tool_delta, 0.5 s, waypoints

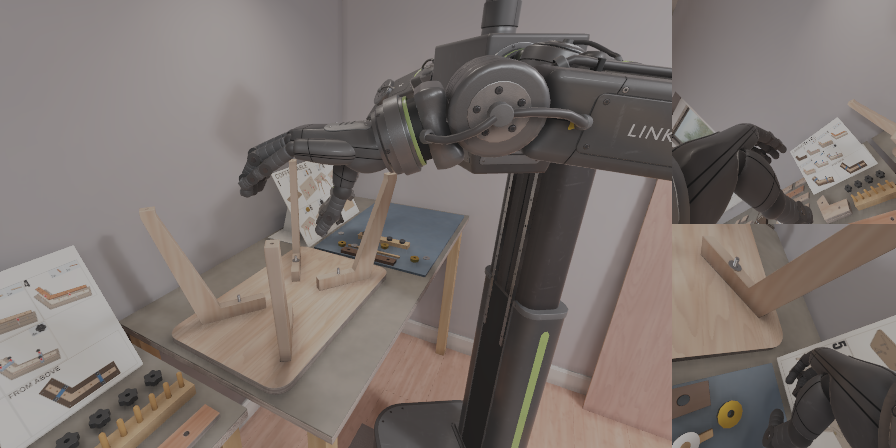R -21 525 1208, 20 97 11, -97 21 -8, 21, tips 13 16 90, 14 62 91, 5 37 62, -8 34 55, -18 33 50. L -47 124 345, -51 85 12, 83 52 -20, 67, tips 12 1 105, 17 -79 106, 3 -79 105, -11 -79 102, -23 -80 90. Base. Camera 605, 0 39 92, 100 1 0

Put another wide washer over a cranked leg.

R411470555474511504501t500499500i500500500m500500500r500500500l500500500 L499500500500500500501t500500500i500500500r500500500l500500500 B500500500
